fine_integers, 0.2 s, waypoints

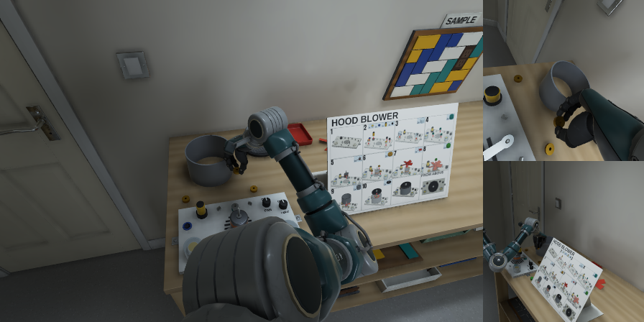R 135 -593 982, -4 4 -100, 75 -65 -6, 16, tips 14 30 124, 24 62 126, 6 60 124, -10 43 56, -22 42 51. Base. Head -83 43. Camera 59 -88 1488, 9 -73 -68, -99 -12 0
13530,-59297,98237,-28074,-12796,262,1588,1424,3008,12397,2443,6165,12565,568,6027,12448,-1034,4284,5564,-2200,4183,5078,0,0,0,-14487,7471

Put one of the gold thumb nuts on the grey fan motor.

13458,-59356,98230,-28084,-12770,254,109,1724,4308,11997,2248,5207,12268,563,5557,12257,-1054,4316,5544,-2160,4182,5079,81,81,-22,-14475,7469
